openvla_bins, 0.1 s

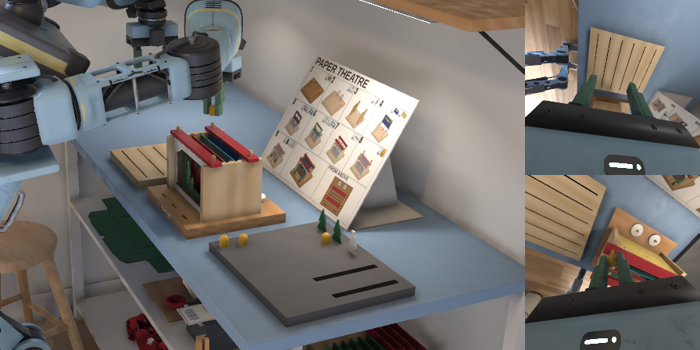R -108 -144 1904, -3 93 36, 91 17 -37, 17. L -257 -235 2045, -4 93 36, 90 -12 41, 55. Base. Camera 1535, 3 -93 -36

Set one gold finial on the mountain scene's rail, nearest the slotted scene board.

128 130 129 128 128 128 0 128 128 128 128 128 128 126 128 128 128
